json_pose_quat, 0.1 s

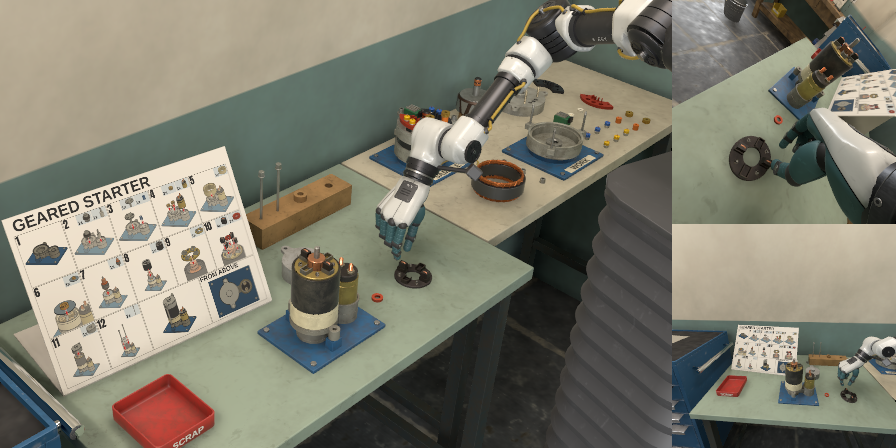R 295 -439 60, 0 0 -100, 91 41 0, 9, tips 15 30 124, 15 64 126, 7 43 74, -10 40 66, -22 39 59. Base. Camera 1197 760 1107, -44 -71 -56, -86 50 5
{"arm": {"position": [0.295, -0.439, 0.060], "rotation": [0.002, 0.542, 0.840, 0.001], "gripper": 0.009, "thumb": [0.015, 0.030, 0.124], "index": [0.015, 0.064, 0.126], "middle": [0.007, 0.043, 0.074], "ring": [-0.010, 0.040, 0.066], "little": [-0.022, 0.039, 0.059]}, "base": [0.000, 0.000, 0.000]}

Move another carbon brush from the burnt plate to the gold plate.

{"arm": {"position": [0.287, -0.443, 0.048], "rotation": [0.003, 0.549, 0.836, 0.003], "index": [0.015, 0.065, 0.126], "middle": [0.006, 0.043, 0.074], "little": [-0.021, 0.039, 0.059]}}
